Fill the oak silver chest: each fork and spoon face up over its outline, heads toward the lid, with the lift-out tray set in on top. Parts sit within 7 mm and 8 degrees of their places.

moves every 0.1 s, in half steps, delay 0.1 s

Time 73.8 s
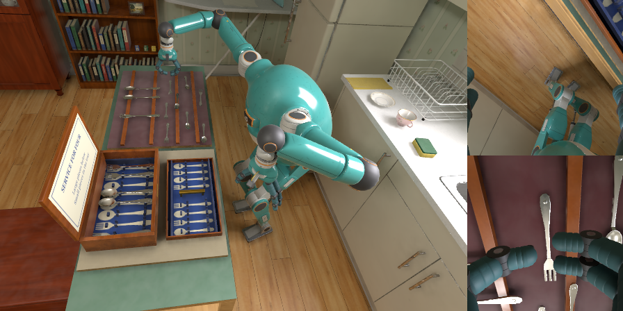C547 R432711582500600500599500515013t500484629i512514631m488514630e493653628 L534684383500600500420500559126t500575645i512426647m488426647e604651380

R502522489502500489500
R503544479503498479500
R501560479504498474500
R501562487504498477500
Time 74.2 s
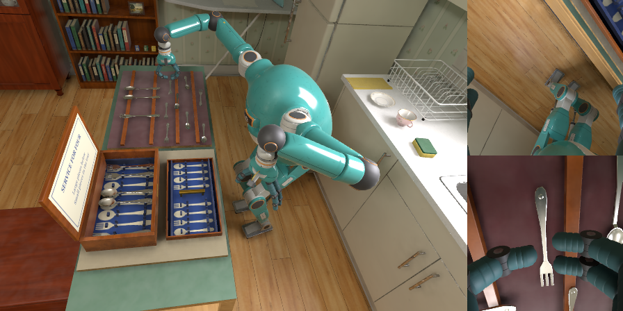C547 R433718580510599501598490516013t500484629i512514631m488514630e488655625 L534684383500600500420500559126t500575645i512426647m488426647e604651380

R501548494502498485500
R501528498
R500514500
hold
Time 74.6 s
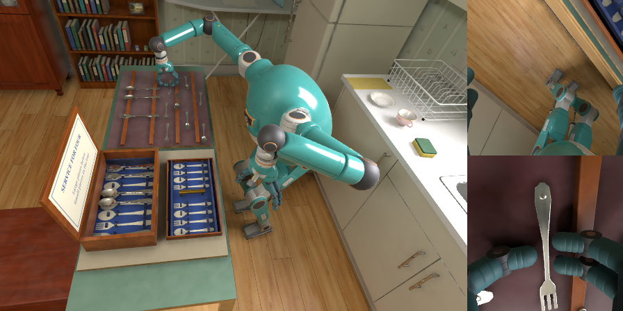C547 R433727578519598503597480516013t500485629i512514631m488514630e482659621 L534684383500600500420500559126t500575645i512426647m488426647e604651380

hold
Rt500503501i500495500m500496501
Rt500504501
Rt500504501i500494500m500495500
Rt500504500i500494499m500494499
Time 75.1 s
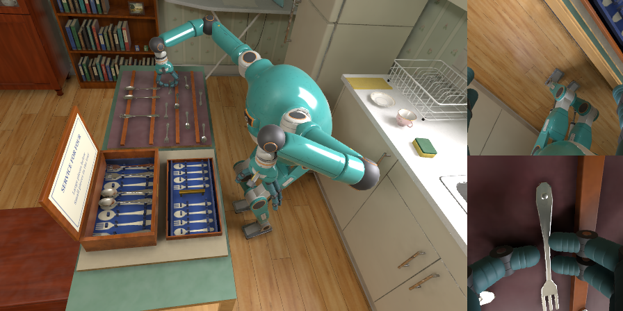C547 R433727578519598503597481516007t500487629i512510631m488511631e482659621 L534684383500600500420500559126t500575645i512426647m488426647e604651380

Rt500504500i500494499m500494499
Rt500504500m500495500
Rt500500499i500499499m500499499
Rt500502498i500497498m500498498
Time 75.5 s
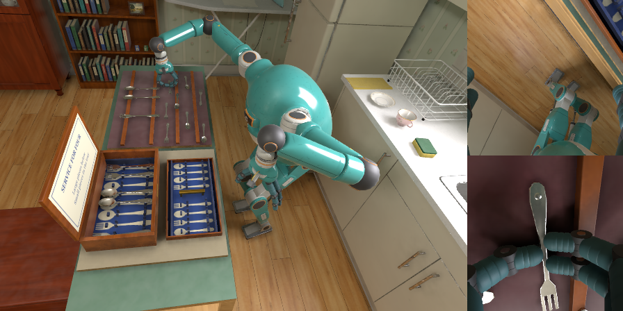C547 R433727578519598503597481516001t500490630i512507632m488508632e482659621 L534684383500600500420500559126t500575645i512426647m488426647e604651380

R500504500t500504496i500495496m500496496
Rt500505497
R500502500i500494497
Rm500496498
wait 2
R500494500
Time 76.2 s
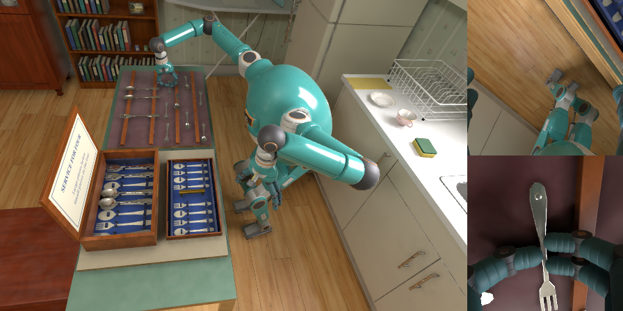C547 R433727578519598503597481516001t500489629i512507631m488507630e482659621 L534684383500600500420500559126t500575645i512426647m488426647e604651380

R500488500
R500478500
R500474500
R500482500
